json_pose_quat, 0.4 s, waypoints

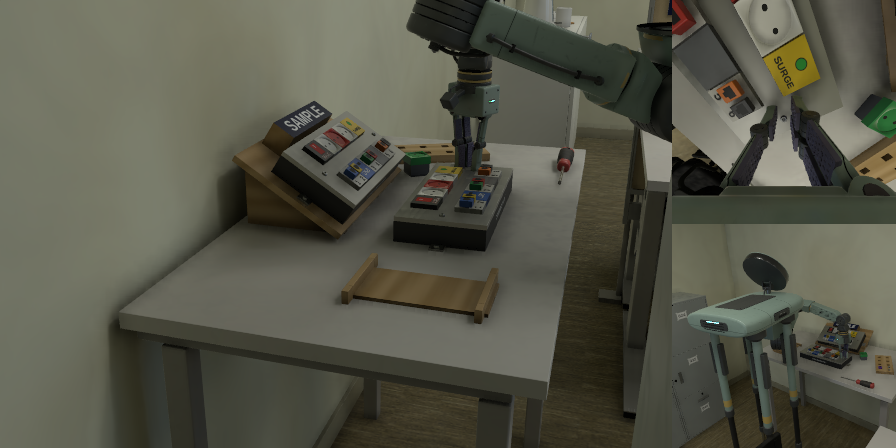R 520 -274 62, 0 0 -100, 81 -59 0, 17. Base. Camera 495 1166 464, 18 -92 -35, -98 -19 -1
{"arm": {"position": [0.520, -0.274, 0.062], "rotation": [0.000, -0.891, -0.453, -0.001], "gripper": 0.017}, "base": [0.000, 0.000, 0.000]}

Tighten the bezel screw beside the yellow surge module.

{"arm": {"position": [0.520, -0.275, 0.062], "rotation": [0.000, -0.893, -0.449, -0.001], "gripper": 0.001}}
